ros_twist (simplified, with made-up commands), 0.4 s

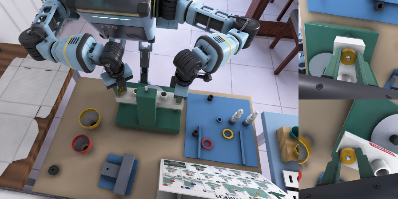R 460 86 186, 1 1 -100, -62 79 0, 29. L 460 336 186, 0 0 -100, 100 -9 0, 27. Base. Camera 887 277 871, -50 -8 -86, -14 99 -1

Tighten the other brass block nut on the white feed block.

right_twist: {linear: {x: 0.000, y: 0.000, z: 0.000}, angular: {x: 0.01, y: 0.02, z: -1.34}}
right_gripper: {position: 0.000}
left_twist: {linear: {x: -0.001, y: 0.000, z: 0.000}, angular: {x: 0.00, y: 0.00, z: -1.33}}
left_gripper: {position: 0.000}
cmd_vel: {linear: {x: 0.000, y: 0.000}, angular: {z: 0.000}}
